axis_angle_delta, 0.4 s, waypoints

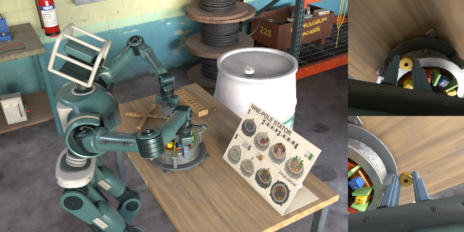R 432 -157 123, 1 0 -100, 9 -100 0, 24. L 395 157 125, 1 0 -100, 85 -52 1, 24. Base. Camera 279 -1450 1130, 7 85 -53, 99 -12 -5

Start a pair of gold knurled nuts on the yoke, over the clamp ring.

right position: -3.8 4.3 2.0; rotation: -0.01 0.00 1.00 32.4; gripper: 0.0
left position: -7.8 -4.7 1.6; rotation: 0.08 0.21 0.97 3.1; gripper: 0.0
